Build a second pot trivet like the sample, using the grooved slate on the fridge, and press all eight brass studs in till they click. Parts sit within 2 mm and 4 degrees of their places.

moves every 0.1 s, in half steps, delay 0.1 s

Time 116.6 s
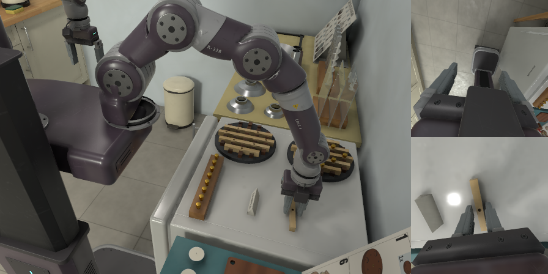C539 R567671388500600500598500479027e527558393 L402619503500600501596500473094e385507464

R498498500500500500473
hold
hold
hold
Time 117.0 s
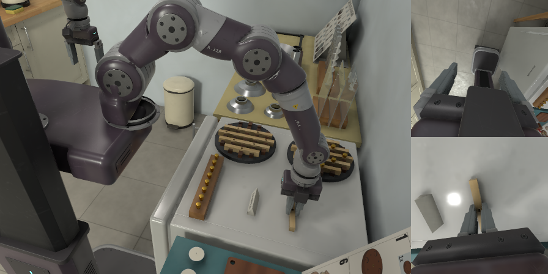C539 R567671388500600500598500479013e527558393 L402619503500600501596500473094e385507464

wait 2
R498486498
R498472500
R498454504500498500500
R495442511500494500500
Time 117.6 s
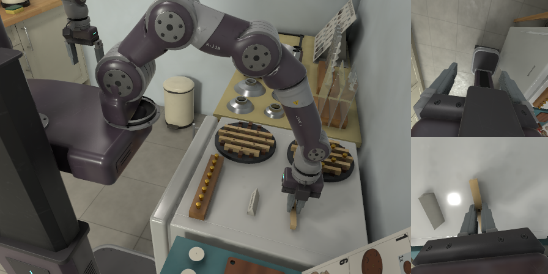C539 R567668388500600500598500479013e526556393 L402619503500600501596500473094e385507464

R491446529498486500500
R489460549498478502500
R485476567498470502500
R483490581500464502500e487492549 Le502500500
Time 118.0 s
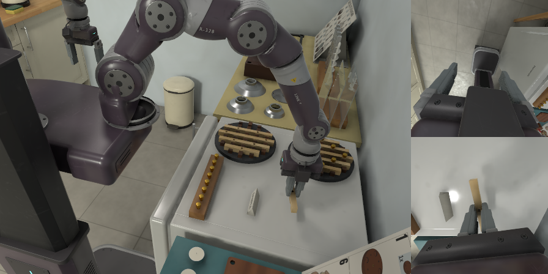C539 R566658396500600498600500491013e523547397 L402619503500600501596500473094e385507464

R480498586500462502500
R480498588500462502500
R480498586500462502500
R480498586500460502500
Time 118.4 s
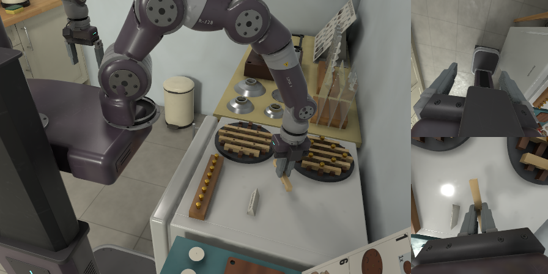C539 R562658414499600497598501518013e521546408 L402619503500600501596500473094e386507464

R480498586500460502500
R480498588500462502500
R480498588500462502500
R480498586500460502500
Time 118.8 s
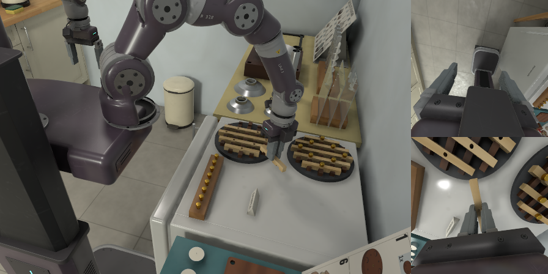C539 R559658430499600495591503542013e519546420 L402619503500600501596500473094e386506464

R480498586500460502500
R480498588500462504500
R480500588500462504500
R482498587500460504500
